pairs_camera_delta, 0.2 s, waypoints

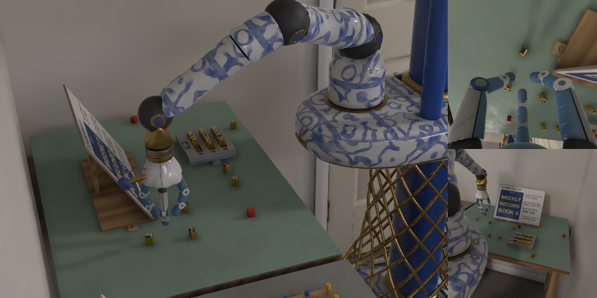R -130 144 1622, 4 86 50, -7 -50 86, 30, tips 0 -23 147, 20 11 147, -20 12 147. Base. Camera 990, -5 -87 -50

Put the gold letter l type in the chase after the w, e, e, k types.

position x=-28 y=+22 z=-14 rotation rx=-0.2 ry=+0.0 rz=+0.1 grip=-1 thumb thumb_x=+0 thumb_y=+0 thumb_z=+0 index index_x=+0 index_y=+0 index_z=+0 middle middle_x=+0 middle_y=+1 middle_z=+0 | base forward=+0 left=+0 turn_left=+0.0
